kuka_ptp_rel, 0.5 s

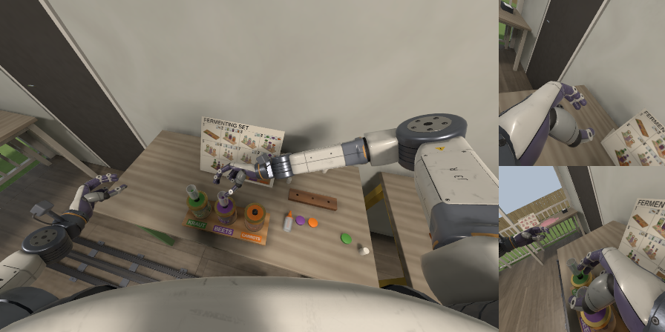R joints 85 28 -120 102 28 9 115, 426 93 266, -51 67 -53, 79 61 0, 50, tips 15 14 124, 24 79 126, 6 79 125, -10 40 66, -21 39 60. L joints -54 54 27 115 131 8 6, 438 460 275, 75 -57 -34, -60 -80 0, 45, tips 15 -17 125, 23 -77 125, 6 -76 125, -10 -40 66, -22 -39 60. Torso joints 914. Base. Head 0 52. Camera 125 0 769, 62 0 -79, 0 -100 0

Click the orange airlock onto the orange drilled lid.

R: PTP_REL {A1 6.08, A2 9.04, A3 -8.30, A4 10.03, A5 -10.07, A6 -7.27, A7 -11.13}
R: GRIP(50.0)
